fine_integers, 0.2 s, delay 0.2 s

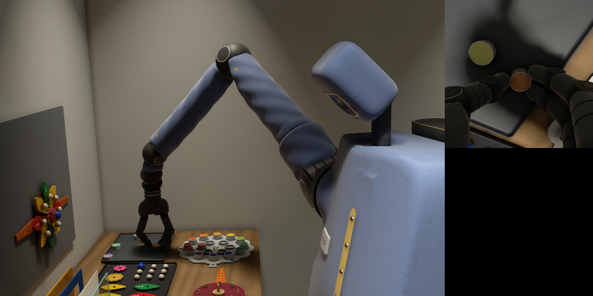R 519 -842 31, 0 -1 -100, -97 -24 0, 23, tips 0 -23 177, 15 22 178, -15 22 178. Base. Camera 522 941 707, -14 -97 -18, -99 15 -4
51871,-84175,3097,24697,-19348,93,2264,0,-2329,17700,1517,2169,17810,-1517,2202,17800,0,0,0

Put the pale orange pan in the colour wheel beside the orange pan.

51880,-84182,3122,24697,-19347,91,583,0,-1617,17426,1517,1708,17635,-1517,1744,17645,1,0,2
